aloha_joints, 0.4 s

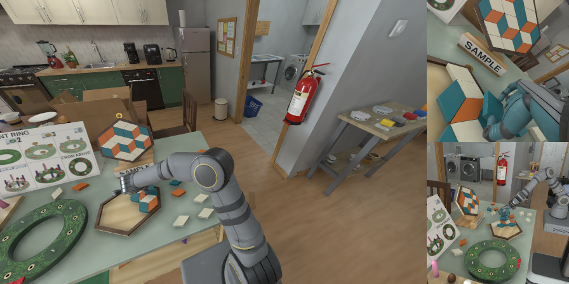R joints -6 36 43 98 -74 55 101, 496 260 857, 2 2 -100, 97 -26 2, 21, tips 14 16 91, 14 61 92, 6 38 54. Torso joints 465. Base. Camera 19 127 1449, 72 -30 -63, -38 -93 0
[-0.096, 0.626, 0.758, 1.711, -1.298, 0.955, 1.769, 0.26, 0.014, 0.016, 0.091, 0.014, 0.061, 0.092, 0.006, 0.038, 0.054, 0.465, 0.000, 0.000, 0.000]

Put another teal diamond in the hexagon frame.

[-0.485, 0.991, 0.696, 1.071, -1.276, 1.343, 1.838, 0.08, 0.013, 0.019, 0.090, 0.015, 0.056, 0.090, 0.006, 0.038, 0.054, 0.465, 0.000, 0.000, 0.000]
